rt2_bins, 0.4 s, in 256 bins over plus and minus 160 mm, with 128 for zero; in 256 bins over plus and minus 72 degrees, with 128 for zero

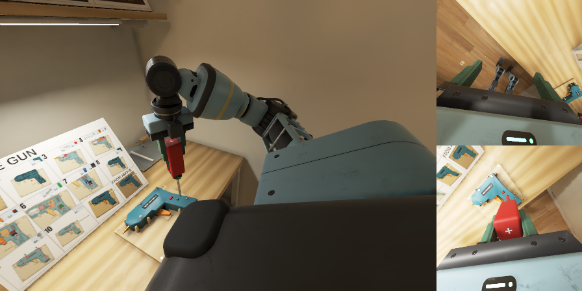R 403 -429 246, 6 -4 -100, -58 -82 0, 42. L 456 252 330, 0 0 -100, 41 -91 0, 110. Base. Head -70 34. Camera 146 -84 543, 28 -78 -55, -94 -34 0

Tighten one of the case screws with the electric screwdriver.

0 170 177 129 129 129 125 181 128 128 128 128 128 128 0 128 128 128 128 128
